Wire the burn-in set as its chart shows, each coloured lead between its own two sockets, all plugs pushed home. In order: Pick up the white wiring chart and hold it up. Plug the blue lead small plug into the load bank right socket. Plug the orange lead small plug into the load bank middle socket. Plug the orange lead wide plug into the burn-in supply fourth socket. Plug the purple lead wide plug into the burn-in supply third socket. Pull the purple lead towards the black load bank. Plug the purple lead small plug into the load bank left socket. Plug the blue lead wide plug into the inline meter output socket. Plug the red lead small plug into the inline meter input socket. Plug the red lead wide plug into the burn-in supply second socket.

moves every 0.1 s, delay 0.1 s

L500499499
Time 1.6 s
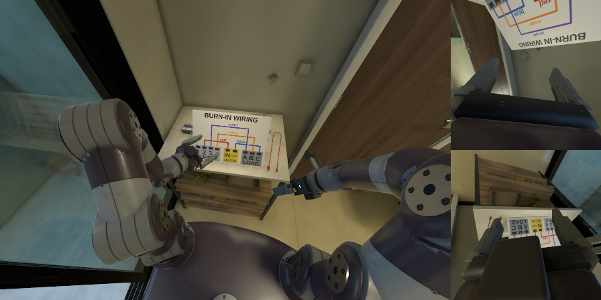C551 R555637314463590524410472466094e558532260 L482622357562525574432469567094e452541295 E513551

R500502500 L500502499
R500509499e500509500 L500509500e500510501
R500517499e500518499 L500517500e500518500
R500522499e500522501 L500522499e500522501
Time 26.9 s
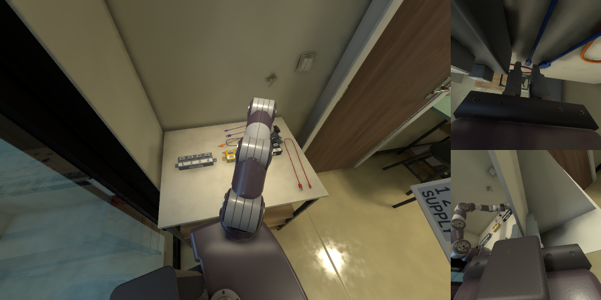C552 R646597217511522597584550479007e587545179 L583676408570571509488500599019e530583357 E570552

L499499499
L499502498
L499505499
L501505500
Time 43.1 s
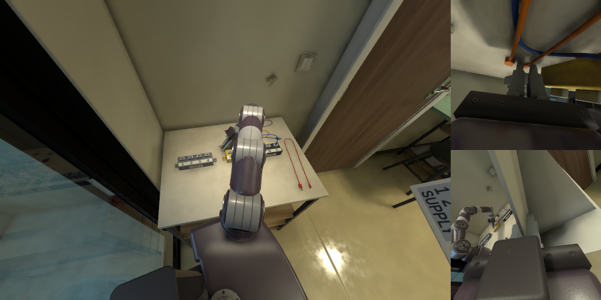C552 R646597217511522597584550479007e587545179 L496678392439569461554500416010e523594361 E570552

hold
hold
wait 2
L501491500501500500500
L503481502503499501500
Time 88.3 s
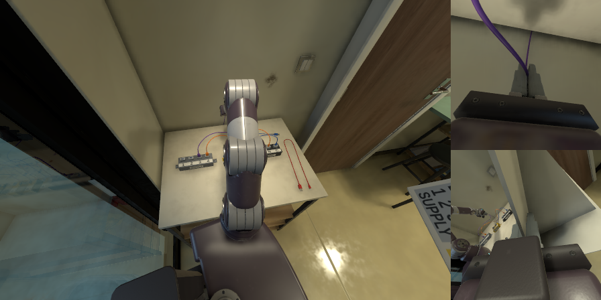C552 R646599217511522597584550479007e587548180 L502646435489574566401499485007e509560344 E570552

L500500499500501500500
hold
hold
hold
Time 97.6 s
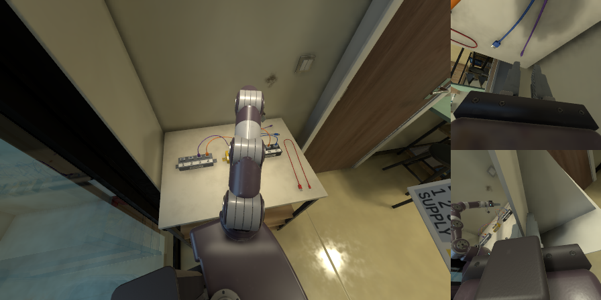C552 R646599217511522597584550479007e587548179 L558657436552580530449501586024e518576358 E570552

L531514514500498501500
L524518510
L516518506501499500500
L509513502501499500500
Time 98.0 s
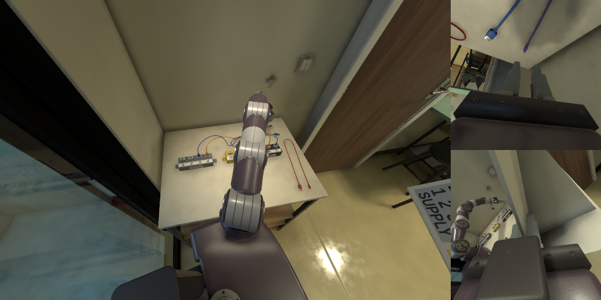C552 R646599216511522597584550479007e587548179 L570663442550581530447501585024e526589361 E570552

L504506500
hold
hold
hold
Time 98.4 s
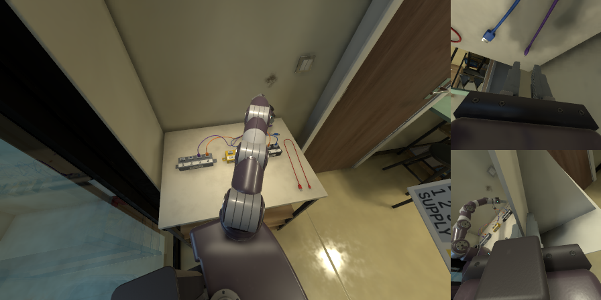C552 R646599216511522597584550479007e587548179 L572666442550581531447500585024e528594362 E570552

hold
hold
hold
hold
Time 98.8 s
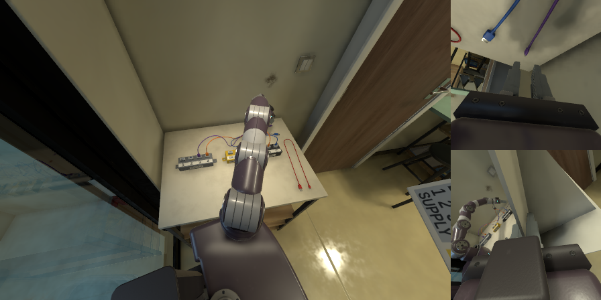C552 R646599217511522597584550479007e587548179 L572666442550581531447500585024e528594362 E570552

hold
hold
hold
L499498499
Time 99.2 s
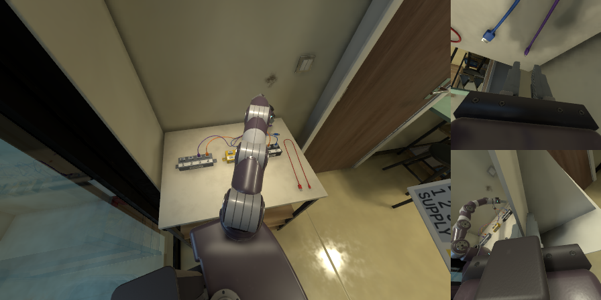C552 R646599217511522597584550479007e587548179 L572666442550581531447500585024e528594362 E570552

hold
hold
hold
hold
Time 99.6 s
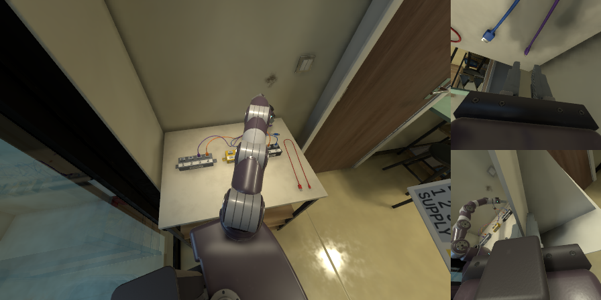C552 R646599217511522597584550479007e587548179 L572666442550581531447500585024e528594362 E570552

hold
hold
hold
L502505501499496493497
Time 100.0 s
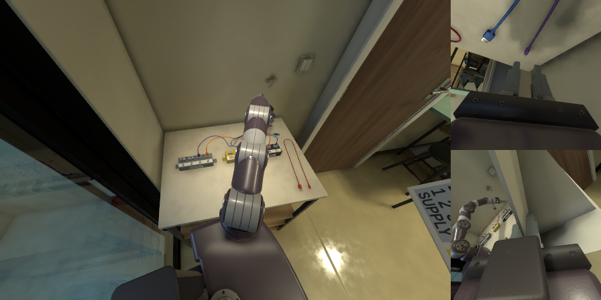C552 R646599217511522597584550479007e587548179 L572666442550581531447500585024e528594362 E570552

L504511502497492486500
L505512504497491484500
L505511505497491484500
L504511504497492484500
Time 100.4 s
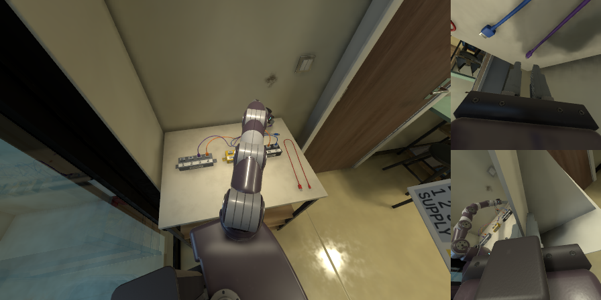C552 R646599216511522597584550479007e587548179 L574671444560572534439515578021e526599363 E570552

L503510503497493485500
L502508502498495490500
L501507500500497495500
L500505499
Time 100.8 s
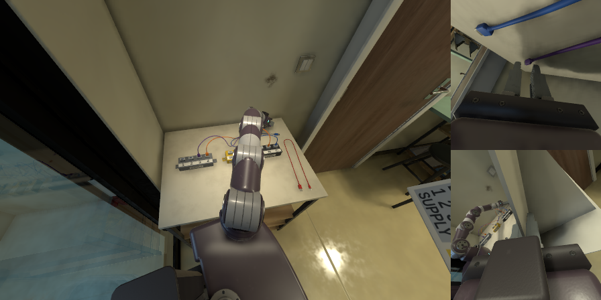C552 R646599216511522597584550479007e587548179 L576676445569562537436529571021e524607363 E570552

L500503499
L500501499
hold
hold
hold
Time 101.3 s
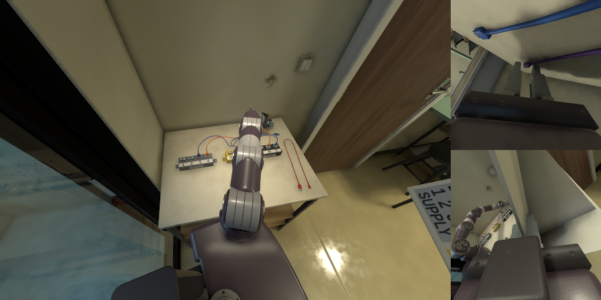C552 R646599217511522597584550479007e587548180 L576677446569561538436529571020e524609364 E570552

hold
L500501499499500500480
hold
hold
hold
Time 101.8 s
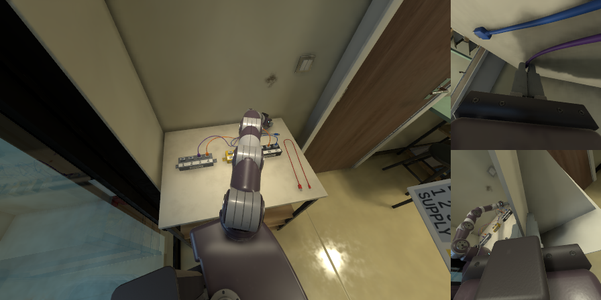C552 R646599217511522597584550479007e587548180 L576677446569562537436529571005e524609364 E570552

hold
hold
L498491497500499500500
L496481495498498499500
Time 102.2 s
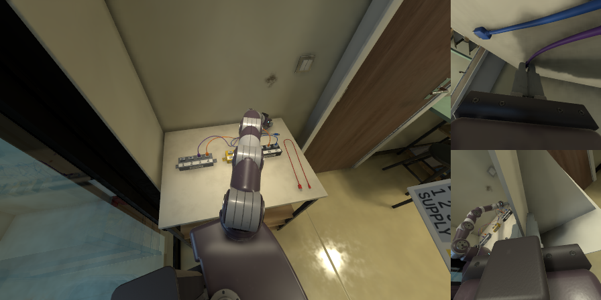C552 R646599217511522597584550479007e587548180 L576677446569561537436529571005e524610364 E570552

L494471494494494498500
L493465492490490497500
L493461491487486496500
L492461491484483495500
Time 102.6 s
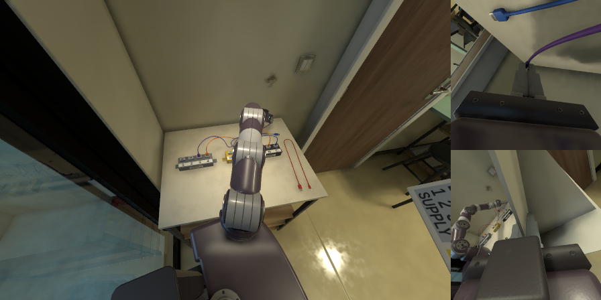C552 R646599216511522597584550479007e587548179 L574666443568562539431537562005e524595362 E570552

L492461491482482494500
L492462490482481494500
L489465487482481494500
L486469482482481494500
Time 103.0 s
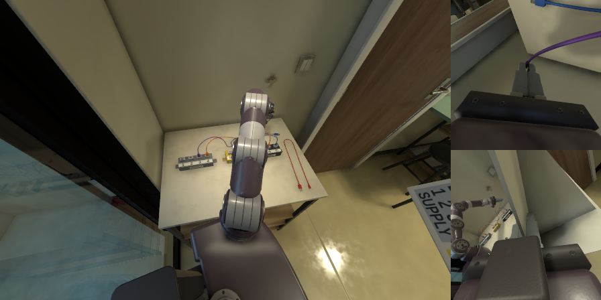C552 R646599217511522597584550479007e587548179 L571650440563567541422556529005e523577357 E570552

L480476475482481494500
L474482468482481494500
L471485464482481494500
L470487462481482494500
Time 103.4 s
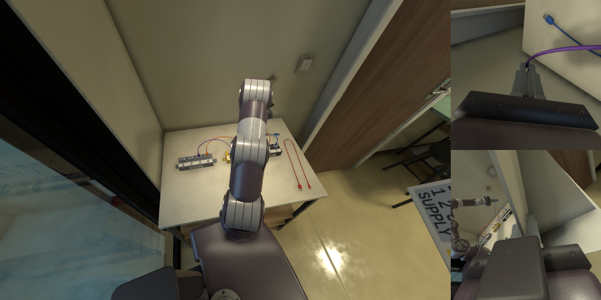C552 R646599217511522597584550479007e587548179 L562640429558571540426566490005e520561349 E570552

L470488461481482494500
L471490461481481494500e488473477
L475495460481481494500e490477479
L480502460481482494500e492483482
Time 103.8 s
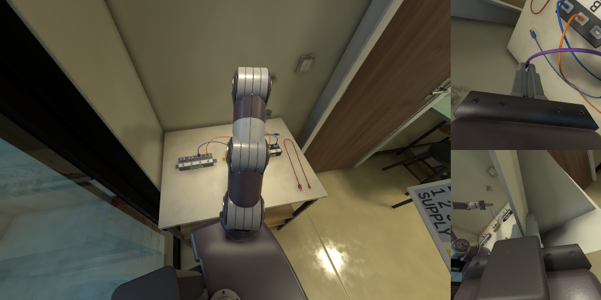C552 R646600217511522597584550479007e587548180 L549635413554576536441565452005e514549338 E570552

L487512460482482494500e495490486
Re501502499 L493520460482481495500e498493492
L497524463481481495500
L499526469481481494500
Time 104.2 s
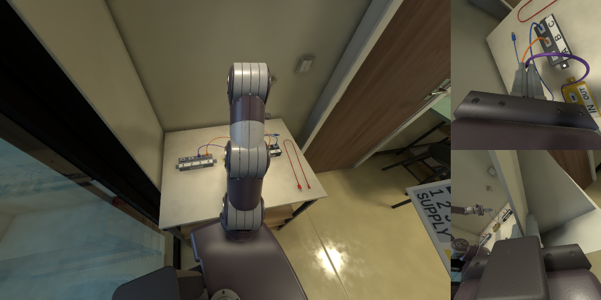C552 R646601217511522597584550479007e588549180 L543641396552580530465552422005e512544332 E570552

L501528480482481494500
L502528491483481494500
L503528498484482494500
L503526502485484495500
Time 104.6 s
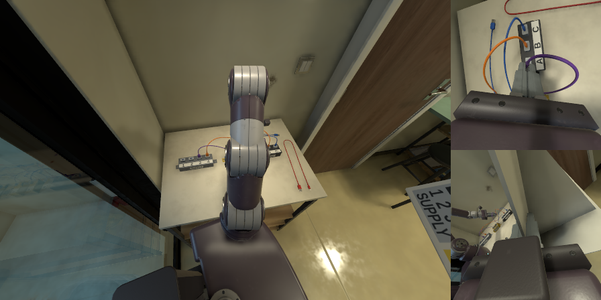C552 R646601217511522597584550479007e587549180 L544654387552582522495529404005e512548337 E570552

L502521503489488496500
L501515502494492497500
L500507500
L500501499500499500500
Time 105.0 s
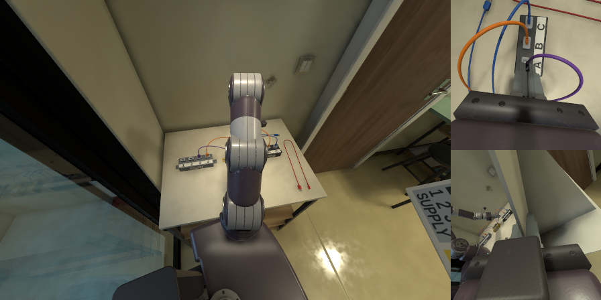C552 R646601217511522597584550479007e587549179 L545664388554582517515511402005e512556344 E570552

hold
hold
L499499500
L500499502
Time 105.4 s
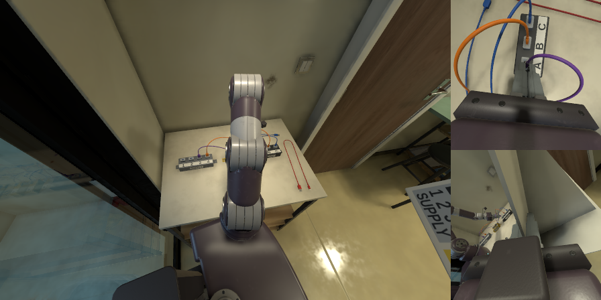C552 R646601217511522597584550479007e587549180 L546665388554583518516511402005e513557345 E570552

L501499504
L501500503
L500502501
L499504500
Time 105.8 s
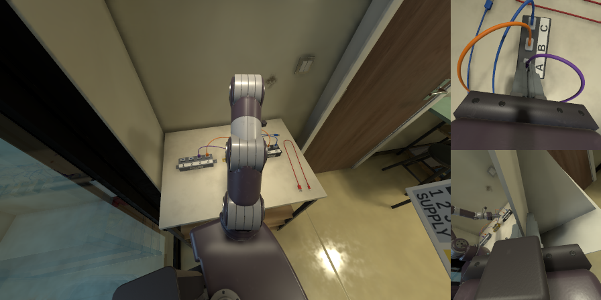C552 R646601217511522597584550479007e587549179 L546665389554583517516511402005e513557345 E570552

L499504500
L499504500
L499499499
hold
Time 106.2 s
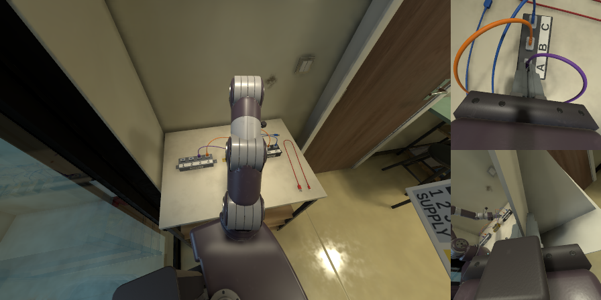C552 R646601217511522597584550479007e588549180 L547667390554582518515511402005e513559347 E570552

hold
hold
hold
hold
hold
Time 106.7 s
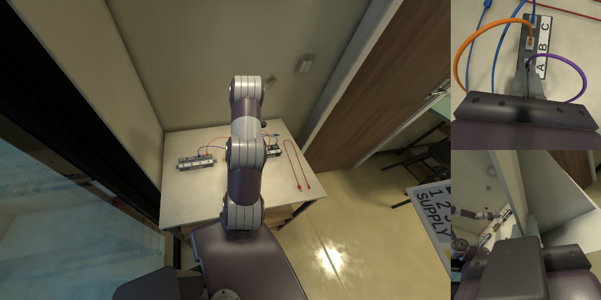C552 R646601217511522597584550479007e587549179 L546667390554583518516511402005e513558346 E570552

R499499499 L499500499
L500501498
L500501497
L500501496
L500501495
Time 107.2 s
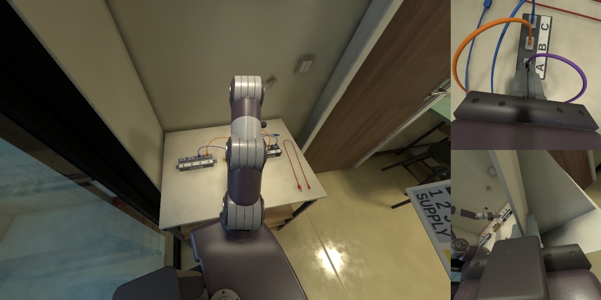C552 R646601217511522597584550479007e588549179 L547667389554582518516511402005e513558346 E570552

L501502496
L502501498497501500500
L503501499495500499500
L504502500494500496500
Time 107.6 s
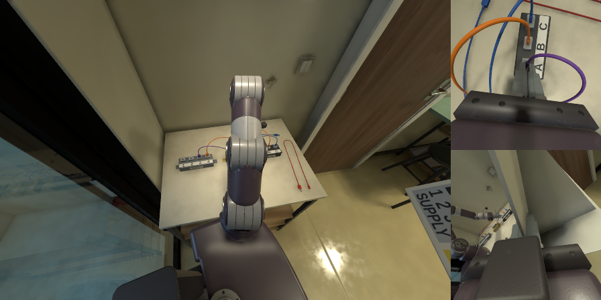C552 R646601217511522597584550479007e588549180 L547667389554583516515509402005e514558346 E570552

L503502501494500493500
L500502501496500492500
L498503500499500493500
L497503500
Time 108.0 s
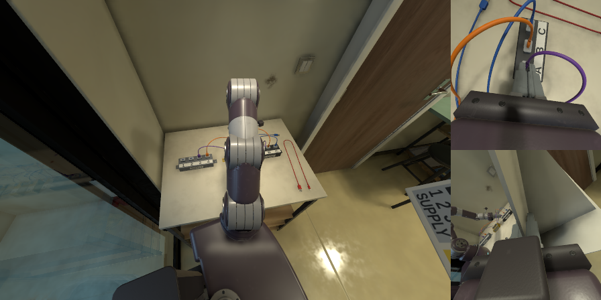C552 R646601217511522597584550479007e588549180 L548667389562577511516501401005e511562349 E570552

L497503499
R499498500 L497503499500500501500
hold
hold
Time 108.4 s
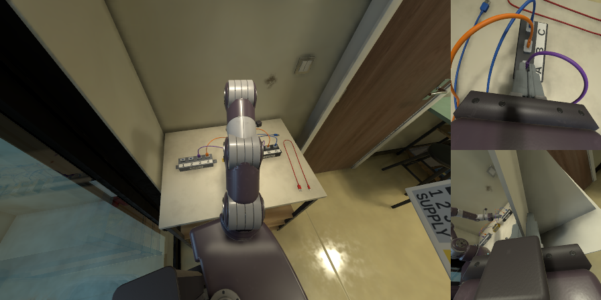C552 R646601217511522597584550479007e587549180 L547668390564576511516501401005e509563350 E570552

L498506500
L499508500
L499509500
L499510500
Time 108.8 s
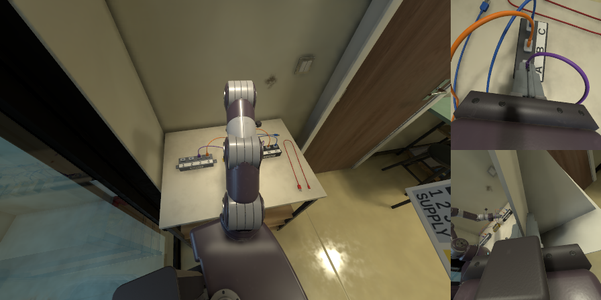C552 R646601217511522597584550479007e588549180 L547668390565575511516501401005e509564351 E570552

L499508500
L499508500
hold
L499508501
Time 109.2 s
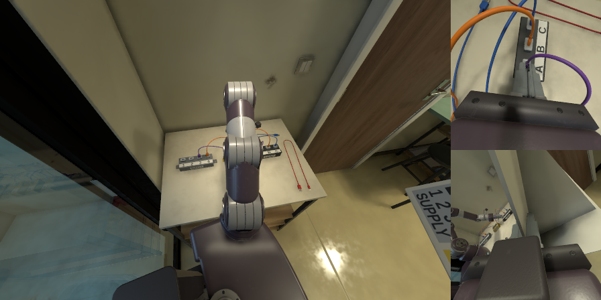C552 R646601217511522597584550480007e588549180 L547669390565575511516501401005e509565352 E570552

hold
hold
hold
L500503500500500501500
L500499500500500500510
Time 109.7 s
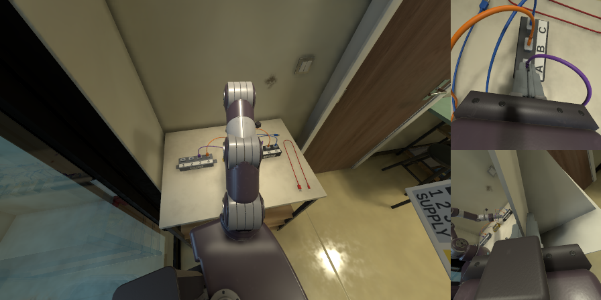C552 R646601217511522597584550479007e588549180 L547669390565575511516501401005e509565352 E570552

L500498500500500500505
L500498500500500500500
hold
L499498498
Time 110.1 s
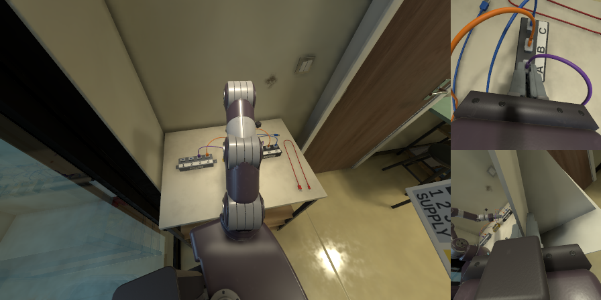C552 R646601217511522597584550479007e587549179 L547669390565575511516501401010e509565350 E570552

L495494499
L491488499501499501514
L487483498503501504500
L484479496505506507500
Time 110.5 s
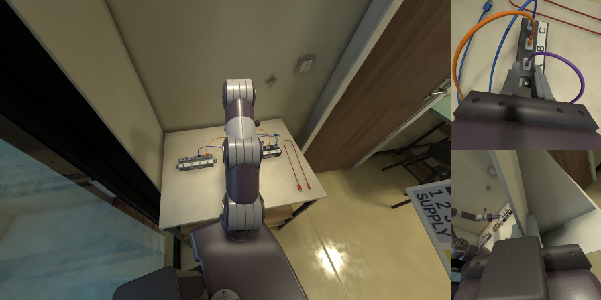C552 R646601217511522597584550479007e587549179 L545665389564576512516502401024e508562349 E570552

L486478497507514513500
L490478499508521519505
L495478501511526522500
L499478504513528524500
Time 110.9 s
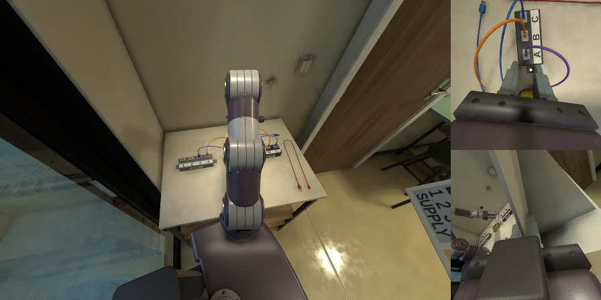C552 R646601217511522597584550479007e588549179 L540656389548587509490515402029e510553342 E570552

L501477505514528525500
L503475506515527524500
L503474507517527523500
L504474508517526522500
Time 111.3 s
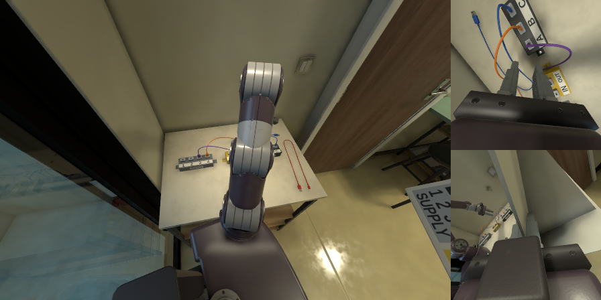C552 R646601217511522597584550479007e587549179 L540646391518597516444523420029e519544333 E570552

L506476509517525520500
L507478511517525519500
L510483515516525517500
L513489518515525516500
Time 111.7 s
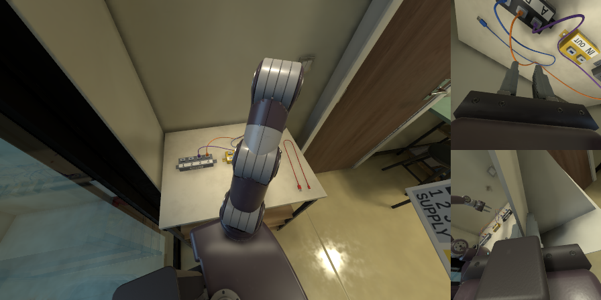C552 R646601217511522597584550479007e587549180 L543636396499593538413518454029e524539324 E570552

L515495521514524514500
L516498523513524513500
L517499524513524512500
L519499523512524510500
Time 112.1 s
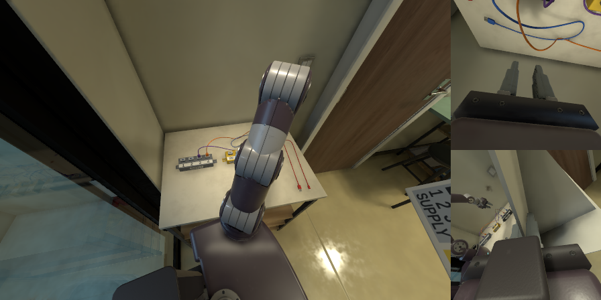C552 R646601217511522597584550479007e587549179 L550634405498582557400503492029e529541324 E570552

L519500523509524506500
L520500522507523501500
L520500521505523498500
L520500520503523496500
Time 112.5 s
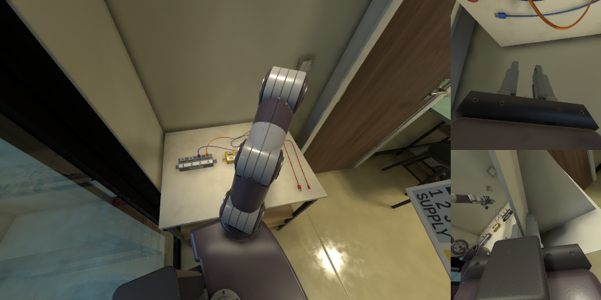C552 R646601217511522597584550479007e587549179 L560635415514575565404494528029e530546329 E570552

L520500520503523495500
L520499521503523496500e494518520
L520499520503524497500
L520500519503525497500
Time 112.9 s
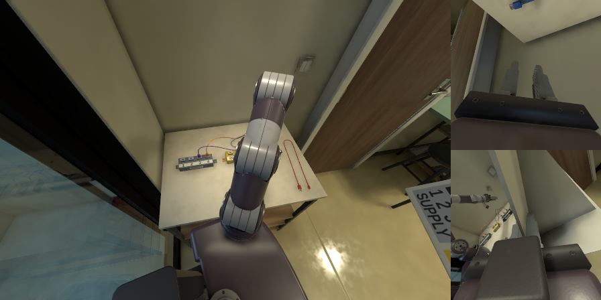C552 R646601217511522597584550479007e587549179 L570635424540571558420497559029e528552336 E570552

L518501518503526499500
L516504515503526501500
L513511509501526503500
L509519502500525505500
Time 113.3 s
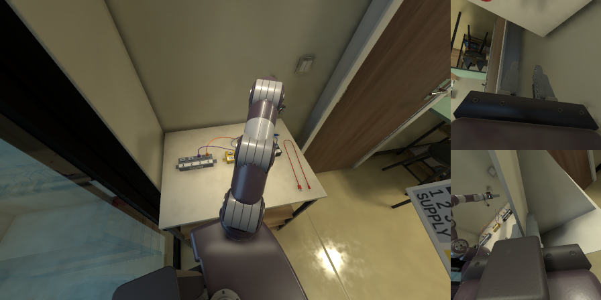C552 R646601216511522597584550479007e587549179 L578637431559570540449494586029e528562347 E570552

L504526495498523506500
L501530491497519507500
L500531491496513506500
L501531491496508504500
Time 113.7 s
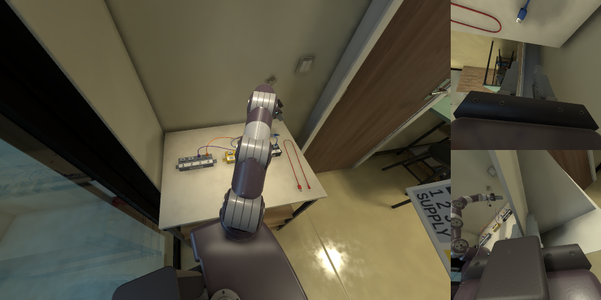C552 R646601216511522597584550479007e587549179 L580650428561578517480494598029e528577356 E570552

L502530491497504502500
L502528492497501501500
L501523493497500501500
L500517495498500500500
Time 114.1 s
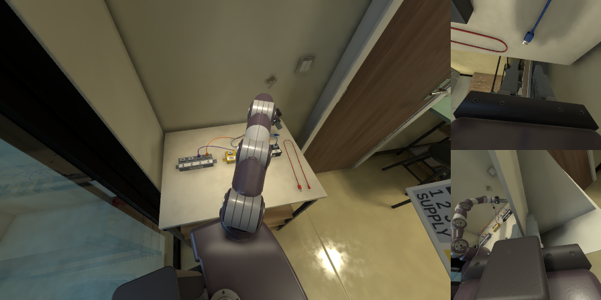C552 R646601216511522597584550479007e587549179 L581664425558581509486499599029e530587359 E570552

L500509497499500500500
hold
hold
hold
hold
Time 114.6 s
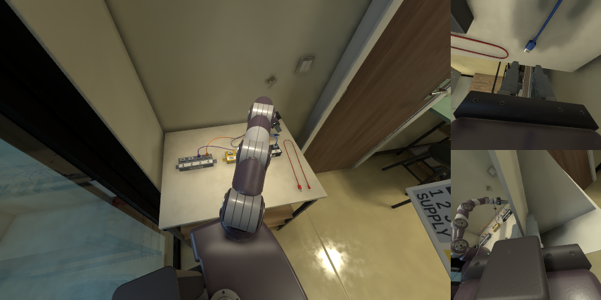C552 R646601216511522597584550479007e587549179 L582667424558581508486500599029e531590360 E570552

L500508499501500496500
L501517500501500492500
L500520501501500491500
L500518502502500491500
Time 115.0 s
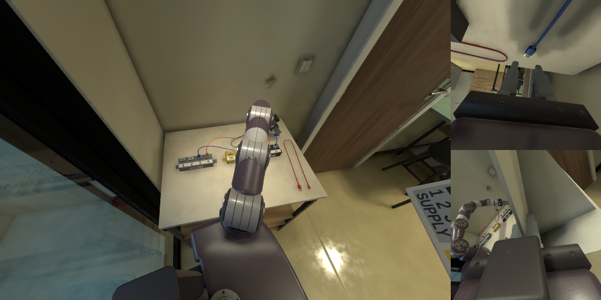C552 R646601216511522597584550479007e587549179 L582672425564576509486501599029e530594361 E570552

L500514500502499493500
L500510499501499496500
L500507499
L499505499
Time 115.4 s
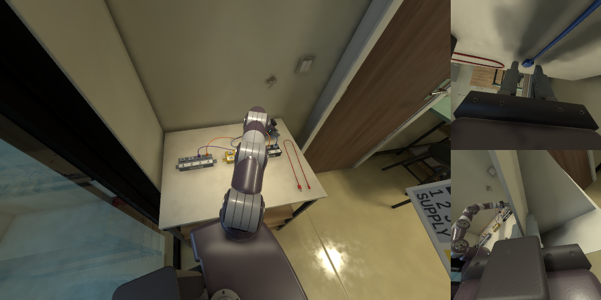C552 R646601216511522597584550479007e587549179 L582679425570571510486500599029e528601362 E570552

hold
hold
L499500500
L500499500500500500472
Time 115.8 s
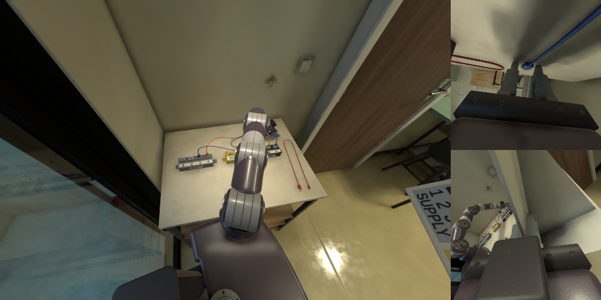C552 R646601217511522597584550479007e587549180 L582680425570570510486500599029e528602362 E570552

hold
hold
hold
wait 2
L499490500501500500500
